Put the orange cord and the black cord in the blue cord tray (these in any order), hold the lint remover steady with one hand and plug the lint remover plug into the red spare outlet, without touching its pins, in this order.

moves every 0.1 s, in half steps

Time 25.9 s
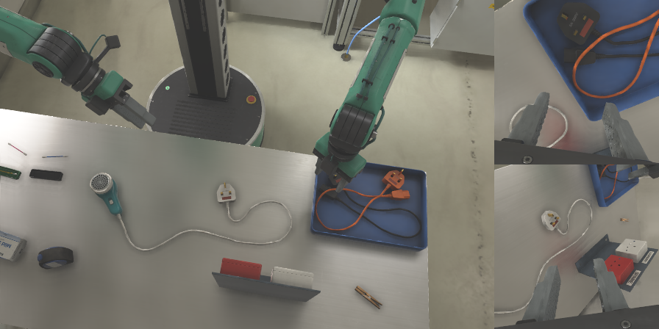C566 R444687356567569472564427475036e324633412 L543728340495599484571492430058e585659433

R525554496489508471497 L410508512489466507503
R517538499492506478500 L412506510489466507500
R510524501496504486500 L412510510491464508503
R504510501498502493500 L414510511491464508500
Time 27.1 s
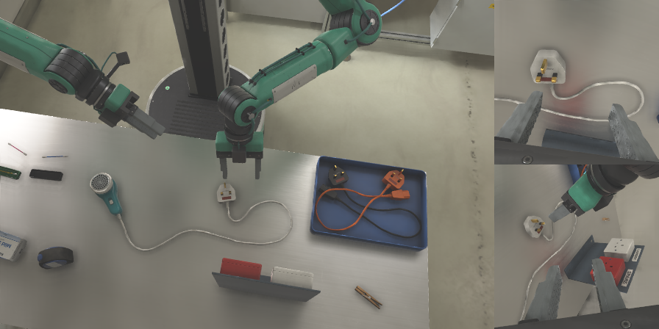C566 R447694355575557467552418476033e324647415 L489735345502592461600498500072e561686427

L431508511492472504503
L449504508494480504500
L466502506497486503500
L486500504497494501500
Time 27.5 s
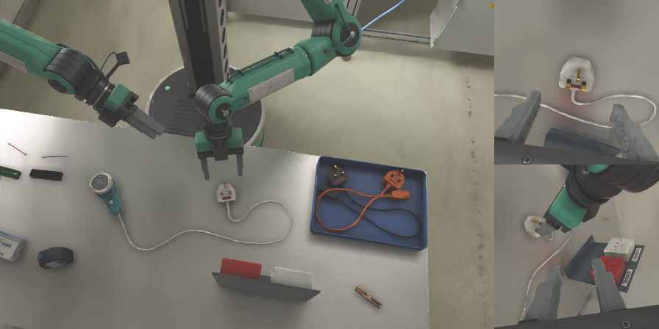C566 R447694355575557467552418476033e324647415 L480736346506591458599500514075e551694426

hold
L499498504
hold
hold
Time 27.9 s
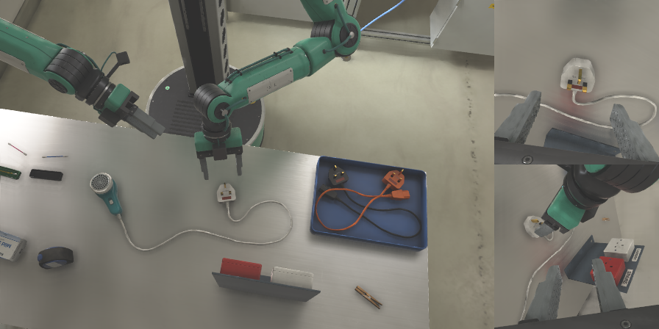C566 R447694355575557467552418476033e324647415 L479736346506591458599500514075e551694426

hold
hold
R500498506
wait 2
R499498502
hold
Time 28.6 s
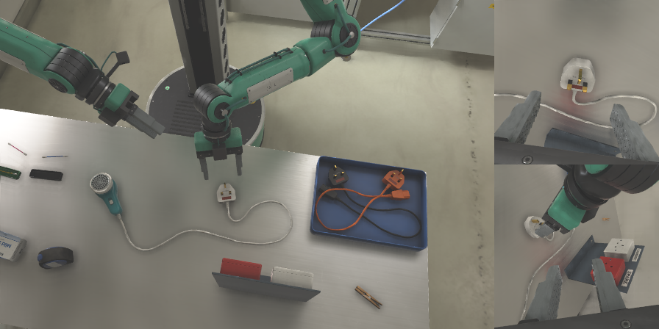C566 R447694355575557467552418476033e324647415 L480736346506591458599500514075e551694426

L500502500
L501512496
L503526491
L503544484500498500500
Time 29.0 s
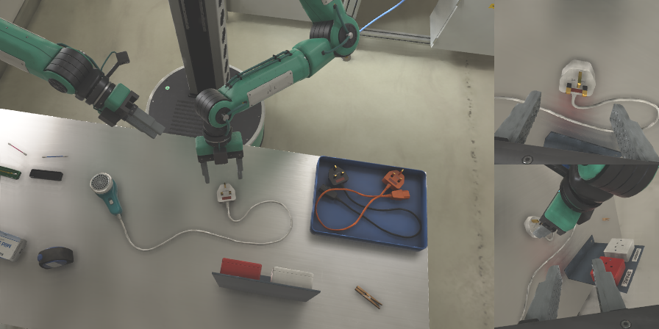C566 R447694355575557467552418476033e324647415 L480740344506591458599500514075e550695426

L504550480
L504548482
L501542484
L501540484e486502491
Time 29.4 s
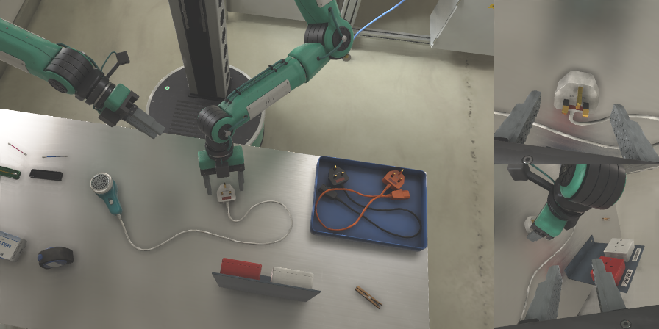C566 R447694355575557467552418476033e324647415 L481751340506591458599500515075e547697426

L503534486
L504524489
L499514496
L500504500
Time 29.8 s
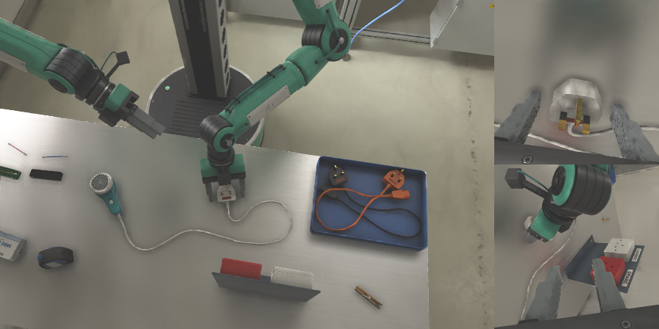C566 R447694355575557467552418476033e324647415 L481756337506591458599500515075e545697425

hold
L499498502500500500460
L499498502500500500460
L499498502500500500460
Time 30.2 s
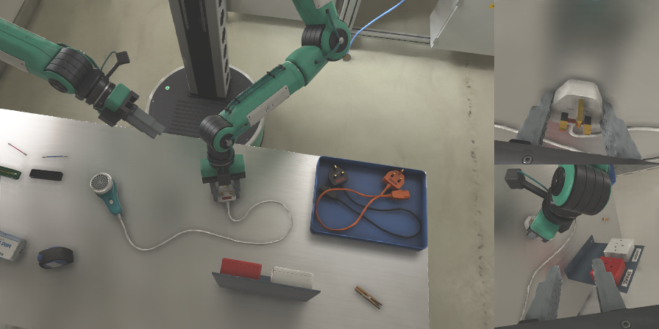C566 R447694355575557467552418476033e324647415 L481756337506591458599500515049e545697425

L499498502500500500460
L499498502500500500490
L499498502500500500490
L499498502500500500490
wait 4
L499484502
L499468502500502500500
L497440501502508507500
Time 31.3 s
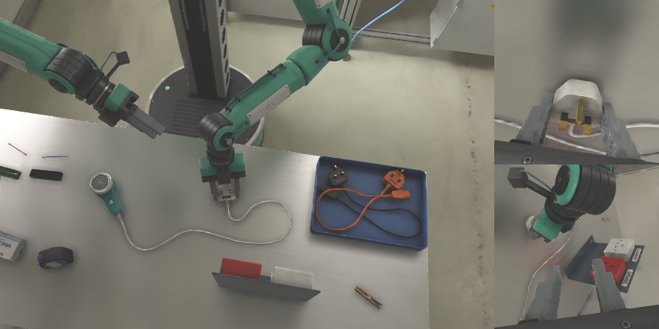C566 R447694355575557467552418476033e324647415 L481753337506591458599500514048e546696425

L497424503503512516500
L497420503503518522500
R501498503 L496434505504524527500
R507504498 L494444504503526528500
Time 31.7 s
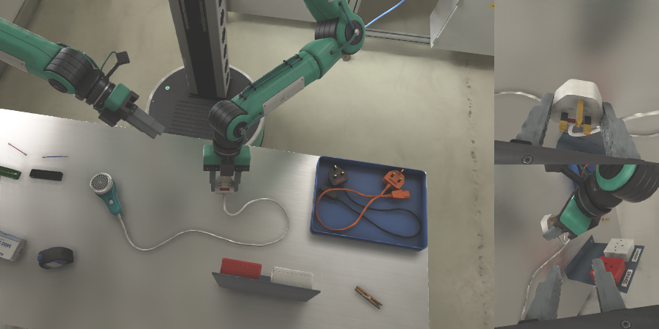C566 R447694355575557467552418476033e324647415 L480738338487591461599514502048e554691425

R515512492 L494452504502526530500
R528522486 L494456504505526529500
R537530479 L496460505505526529500
R542534474 L496462507505526529500
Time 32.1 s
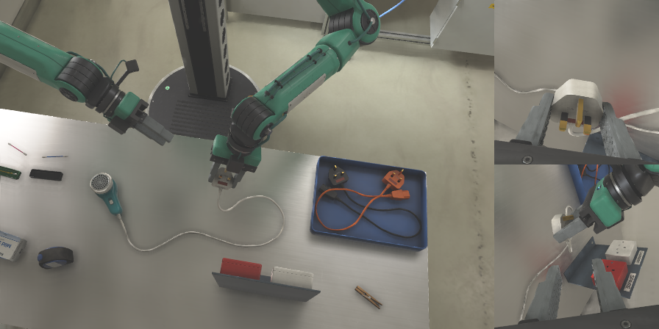C566 R452699352575557467552418476033e330650412 L479729339461587468592535484048e562686427

R542534474 L496464507505526529500
R542534474 L496464507503524528500
R539532477 L496468507502522524500
R529522482 L496476507502516518500
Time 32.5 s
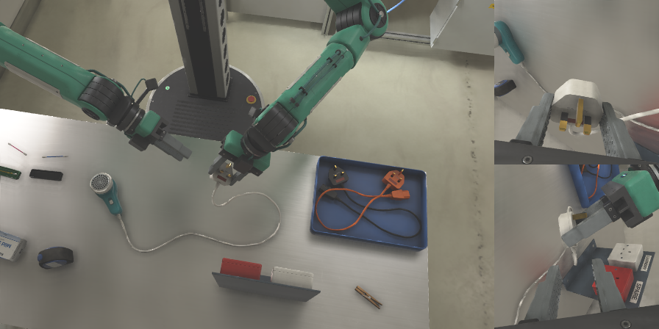C566 R462707346575557467552418476033e341654408 L479722340440577479579553470048e565684428

R518516489 L496482505502510511500
R508508496 L496490505500504506500
L497494503
hold
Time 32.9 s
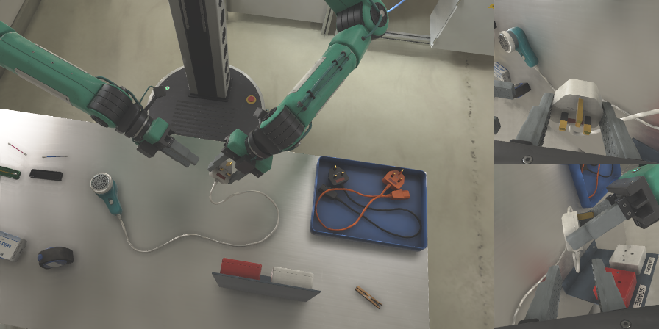C566 R465709344575557467552418476033e344656407 L478720340435574482575558467048e565684429

R499496504
hold
hold
R503502497
R510510489498500499500
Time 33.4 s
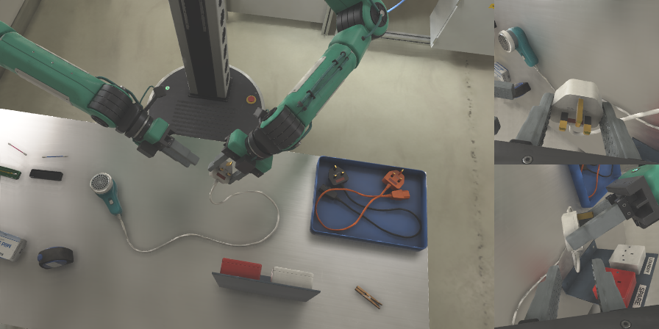C566 R465709343575557467552418476033e345656407 L478720340435574482575558467048e565684429

R522520480
R530528472497500501500
R534528475
R531526483
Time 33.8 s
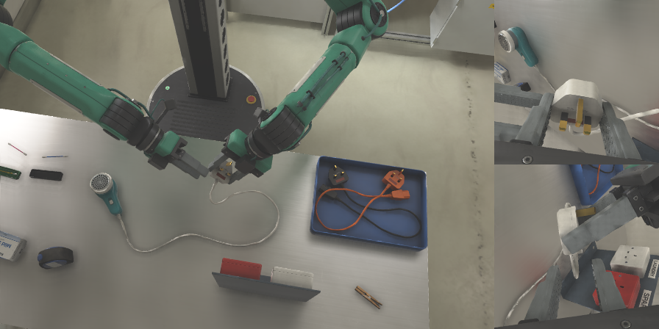C566 R471715338575557466553418477033e354659406 L478720340435574482575558467048e565684429

R527522488
R527518490
R523514493
R516510497
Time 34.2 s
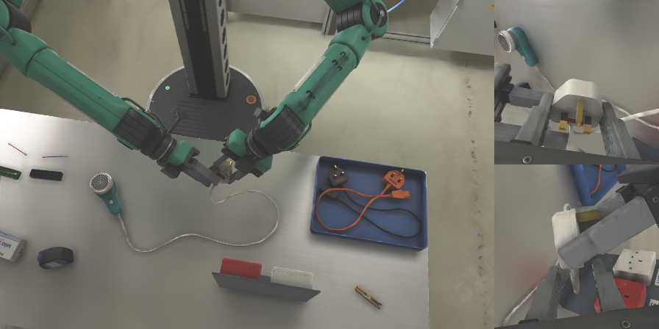C566 R477719335575557466552418477033e362662405 L478720340435574482575558467048e565684429

R507506498
hold
hold
R499496504500500500467
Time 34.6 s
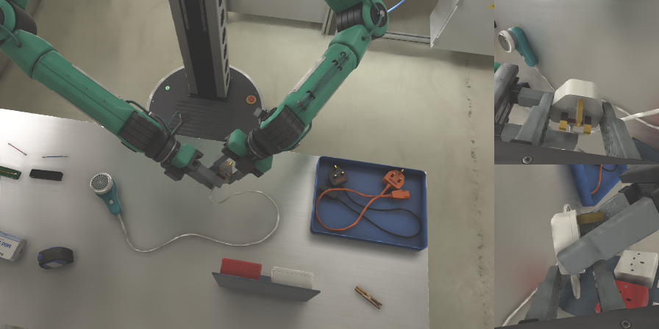C566 R478721334575557466552418477033e364663405 L478720340435574482575558467048e565684429

R499496504
hold
hold
hold
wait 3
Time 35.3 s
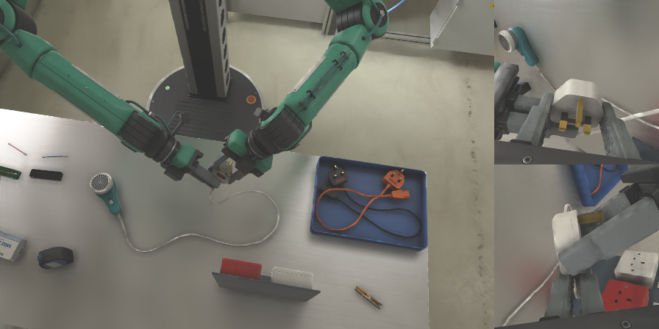C566 R478721334575557466553418477008e364663405 L478720340435574482575558467048e565684429

R497494503
hold
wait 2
L499500504501500498518
hold
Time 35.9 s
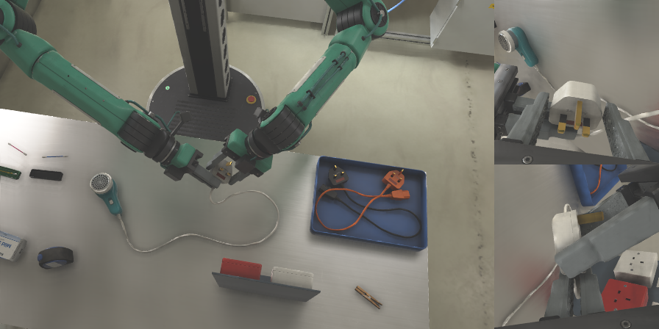C566 R478720334575557466553418477008e364663405 L478720340435574482575557467066e565684429

R498496506
hold
R499498504505504497500 L499494502497500501500
R499498504515512492500e504500499 L502492501493496502500
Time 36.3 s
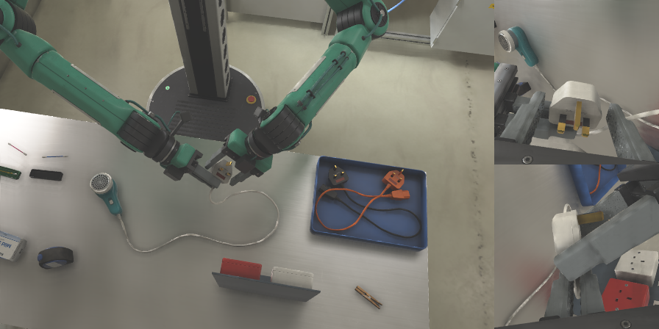C566 R478720334575557466551418474008e363663405 L478720340435574481575557466066e565684429

R499496504529522484500 L504488499488492504500
R499496504543534479500 L507484498483488507500
R498498506558544473500 L506482494480484510500
R498496506568554468500 L506480487475480511500
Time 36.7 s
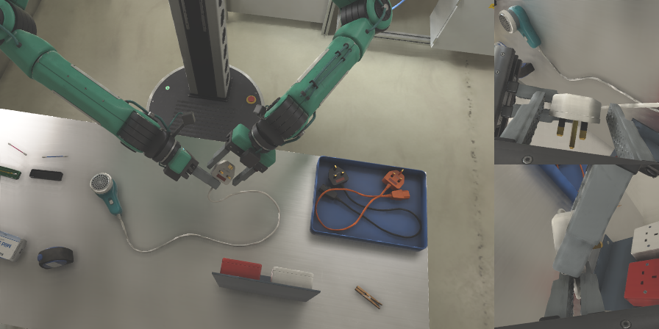C566 R478720334575557466531425442008e363663405 L480717339434568469575557467066e568685434

R497496503575558464500 L504480482473480512500e508512532
R497496503575558464500 L498482480472480514500e501516530
R499498504573556465500 L496486480473480512500
R499498504565552469500 L494488481475482511500
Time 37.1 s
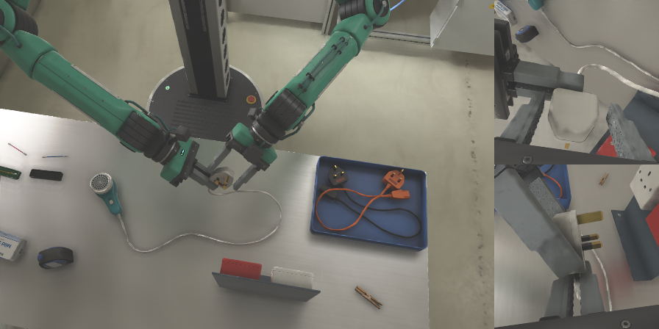C566 R478720334575557466479473406008e363665406 L480714334435552445575557466066e569688441

R499498504553542476500 L492492485480486508500
R499496504537530483500 L493496489485488506500
R499496504523518489500e504500499 L495498496492492504500
hold
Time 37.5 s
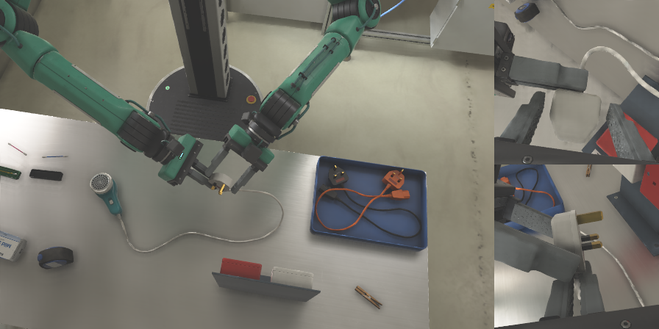C566 R478720334575557466459499409008e363665406 L480713331438545436575557467066e565693445

hold
R499498504
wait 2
L497498503498500499460
L497498503498500499460
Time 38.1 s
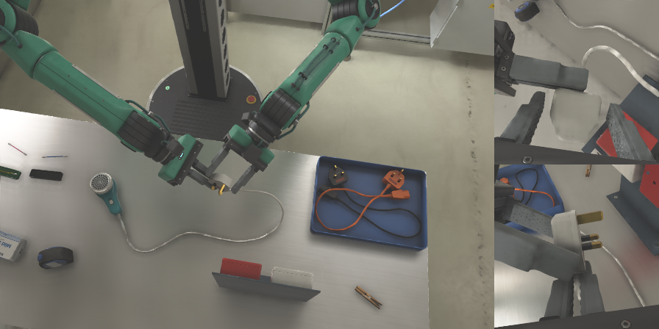C566 R478720334575557466460499409008e363665406 L479713331438545436575557467063e565693445

L499498504500500500460
L499498502500500500490
L499498502500500500490
L499498502500500500490
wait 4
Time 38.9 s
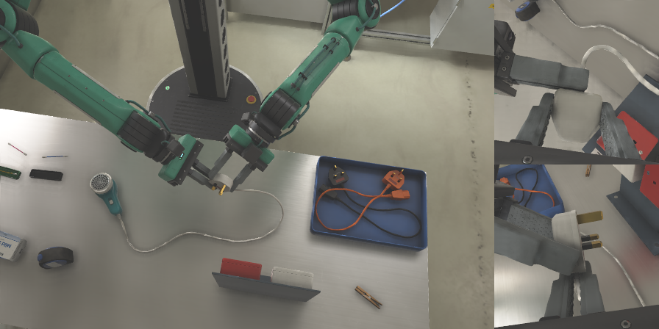C566 R478720334575557466460499409008e364665406 L479713331437544436575557466048e565693445

R497496503501500498525
hold
R497498503500500500500
hold
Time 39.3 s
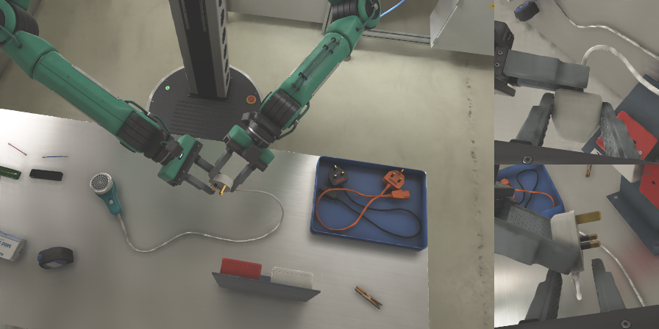C566 R478720334575557466460499409033e363665406 L480713331438545436575557467048e565693445

R494494506
R485486512
R468476519
R449462527
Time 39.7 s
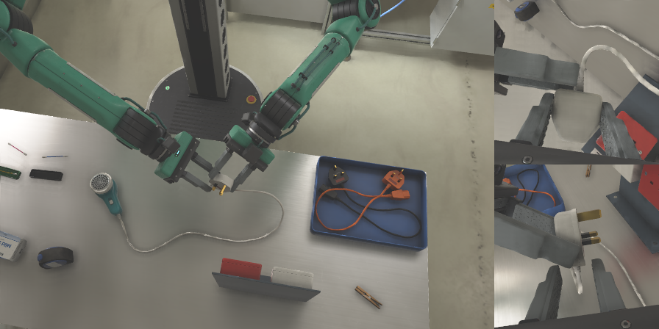C566 R476719335575557466460499409033e359663406 L480713331438545436575557467048e565693445

R429458529503504503503
R414464524508508507500
R413484513515512513503
R420504498519516519500
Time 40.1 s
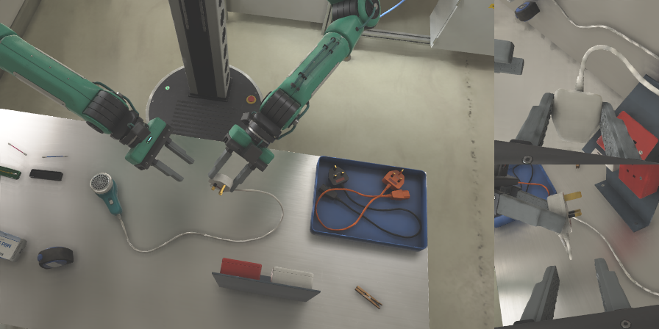C566 R461712340571561465456501410039e343657408 L479713331438545436575557466048e565693445

R432520490522518522504e488468492
R436526483522520522500
R440526484522520522504 L500498500
R439526486522520522500 L503496497497498495500
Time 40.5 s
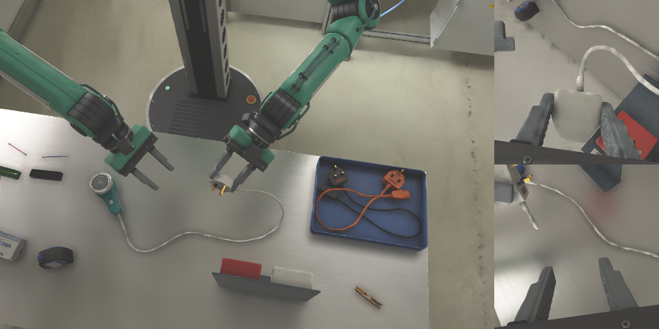C566 R446717336554578468442507419047e342651407 L480713331438545436575557467048e565693445

R437526485520520522504 L508496490496496488500
R438526483520520522500 L515496482496492482500
R437526485522520522503 L522498474493490477500
R439526486522520522500 L527496469491488472500
